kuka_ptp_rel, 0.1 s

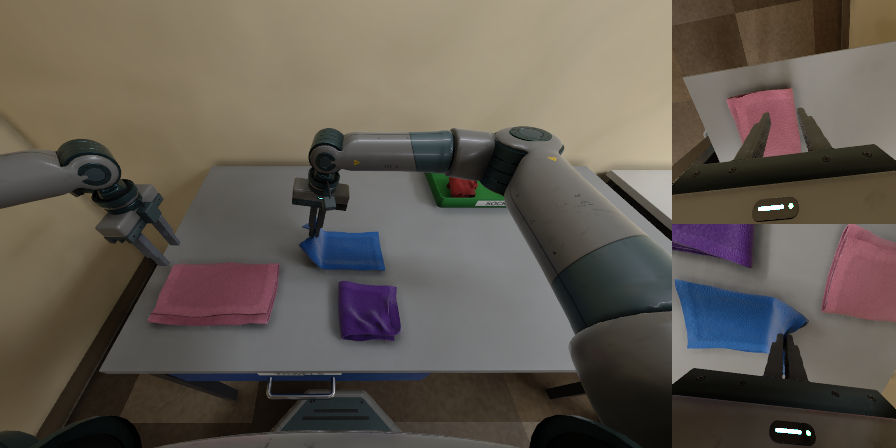R joints 85 15 -93 98 -95 77 -96, 565 61 894, 0 17 -98, 0 98 17, 5. L joints 103 72 -113 119 89 -79 -44, 486 424 912, 0 0 -100, 100 -1 0, 51. Torso joints 699. Base. Head 0 49. Camera 134 2 1421, 66 0 -75, 0 -100 0

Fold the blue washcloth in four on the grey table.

R: PTP_REL {A1 0.03, A2 0.17, A3 0.03, A4 0.16, A5 0.03, A6 0.05, A7 0.00}
R: GRIP(0.0)
L: PTP_REL {A1 -0.02, A2 0.02, A3 -0.01, A4 -0.05, A5 0.01, A6 0.03, A7 -0.08}
